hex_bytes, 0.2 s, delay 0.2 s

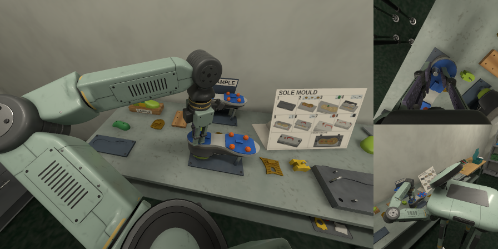R 36 358 293, 0 100 0, -39 0 92, 22. Base. Head -12 45. Camera 1349, 0 71 71, 100 0 0

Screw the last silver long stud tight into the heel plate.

8027FF7FB7FD804C27FFB800800800800800
